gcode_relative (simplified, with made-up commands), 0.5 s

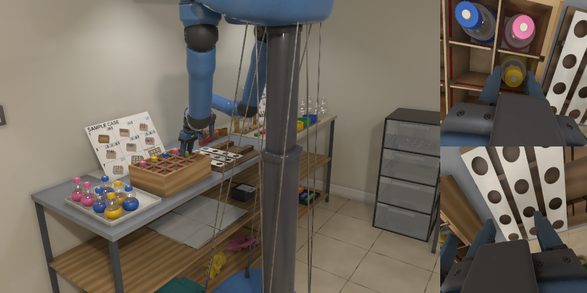R 505 -292 151, 0 0 -100, -17 -98 0, 68. L 492 -110 115, 26 0 -97, 0 -100 0, 41. Base. Camera -754 1197 740, 58 -75 -32, -79 -61 -3

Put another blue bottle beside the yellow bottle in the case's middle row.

T2 G91 G1 X6.5 Y31.3 Z58.3 A0.0 B0.0 C0.0 S44.0
